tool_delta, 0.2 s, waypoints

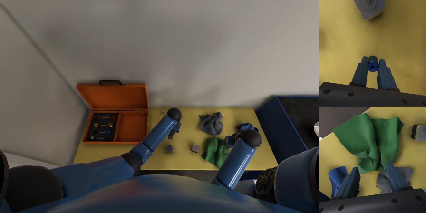R 387 755 216, 4 99 14, -96 0 29, 58. L 78 833 336, 1 100 0, -92 1 39, 24. Base. Head 0 57. Camera 887, 0 84 54, 100 0 0

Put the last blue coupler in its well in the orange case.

R500500500 L501503467500500500495 B500500500
